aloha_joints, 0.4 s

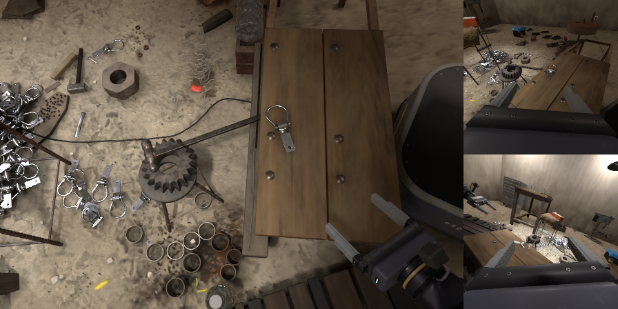R joints 32 45 -2 134 91 71 -33, 381 -117 647, 53 84 -7, 79 -47 39, 110. L joints 77 44 -2 107 69 66 5, 317 452 531, 81 -42 -42, -50 -86 -9, 97. Torso joints 228. Camera 428 640 1142, 22 -29 -93, -87 -48 -6
[1.341, 0.761, -0.036, 1.872, 1.206, 1.153, 0.092, 0.88, 0.567, 0.786, -0.034, 2.342, 1.583, 1.232, -0.583, 1.00, 0.228]

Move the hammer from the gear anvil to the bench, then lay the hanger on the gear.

[1.021, 0.679, -0.051, 1.847, 1.275, 0.744, 0.407, 0.80, 0.567, 0.786, -0.034, 2.342, 1.582, 1.232, -0.583, 1.00, 0.228]
